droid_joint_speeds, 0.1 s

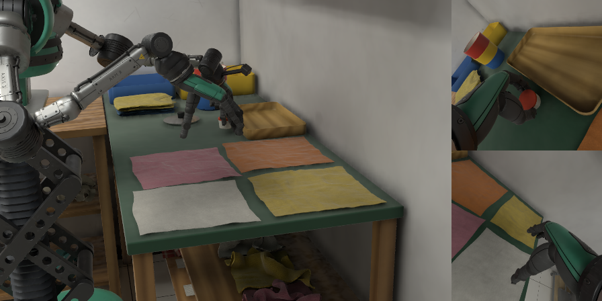R joints -1 46 16 124 45 -82 15, 442 -363 170, 0 0 -100, 100 0 0, 96, tips 15 -12 123, 21 106 124, 4 106 125, -13 107 122, -28 104 102. L joints 57 17 -60 69 15 -101 105, 584 166 48, 0 -1 -100, -40 -91 1, 39, tips 15 -20 124, 24 -73 125, 7 -74 125, -10 -42 57, -22 -41 51. Torso joints 284. Base. Camera 227 -1599 533, 19 93 -31, 98 -21 -4

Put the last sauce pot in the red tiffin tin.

[0.00, 0.00, 0.00, 0.00, 0.00, 0.00, 0.00, 0.00, 0.000, 0.000, 0.000, 0.000, 0.000, 0.000, 0.000, 0.000, 0.000, 0.000, 0.000, 0.000, 0.000, 0.000, 0.000, 0.04, 0.33, 0.15, 0.43, 0.10, -0.17, -0.24, 0.75, 0.000, 0.000, 0.000, 0.000, 0.000, 0.000, 0.000, 0.000, 0.000, 0.000, 0.000, 0.000, 0.000, 0.000, 0.000, 0.000, 0.000, 0.000, 0.00]
